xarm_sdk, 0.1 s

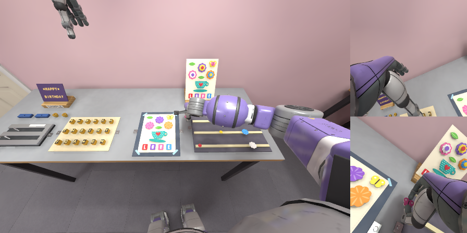R 490 -168 55, -1 0 -100, 98 -19 -1, 8, tips 18 30 107, 18 62 108, 6 44 67, -10 41 60. L 553 182 491, 0 0 -100, -100 0 0, 96, tips 15 12 123, 21 -106 124, 4 -106 125, -13 -107 122. Base. Head -11 52. Camera 87 -15 595, 61 -12 -78, -20 -98 0
right.set_servo_cartesian([489.6, -167.8, 54.8, -179.7, 0.2, 78.9])
right.set_gripper_position(67)
right.move_thumb(17.7, 30.0, 107.1)
right.move_index(17.8, 61.6, 108.4)
right.move_middle(6.4, 43.5, 66.8)
right.move_ring(-10.0, 41.4, 59.5)
left.set_servo_cartesian([552.7, 182.3, 491.4, -179.9, -0.1, -90.0])
left.set_gripper_position(850)
left.move_thumb(15.1, 12.0, 123.1)
left.move_index(21.1, -105.7, 124.2)
left.move_middle(4.0, -106.2, 125.3)
left.move_ring(-12.5, -106.9, 121.5)
base.move(0.0, 0.0, 0.0)
head.move(-11.4, 51.5)

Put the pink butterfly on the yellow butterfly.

right.set_servo_cartesian([519.5, -120.8, 48.8, -180.0, 0.1, 78.9])
right.set_gripper_position(0)
right.move_thumb(17.4, 32.4, 105.5)
right.move_index(18.1, 56.4, 106.2)
right.move_middle(6.4, 43.5, 66.7)
right.move_ring(-10.0, 41.4, 59.4)
left.set_servo_cartesian([552.5, 182.1, 491.7, -179.9, -0.2, -90.0])
